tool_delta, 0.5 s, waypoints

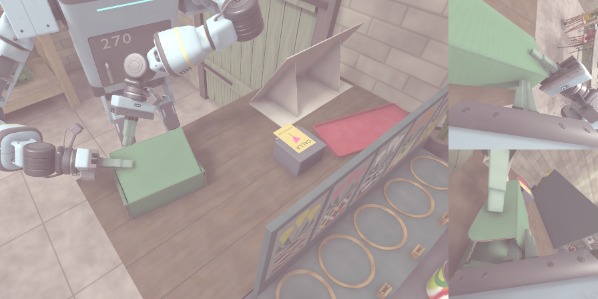R -262 611 521, 94 29 16, 33 -82 -47, 8. L -276 595 593, -21 75 -62, -74 -54 -40, 0. Base. Camera 736, 0 73 69, 100 0 0

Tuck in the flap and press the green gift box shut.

R500486501490501485492 L492479529496507497501
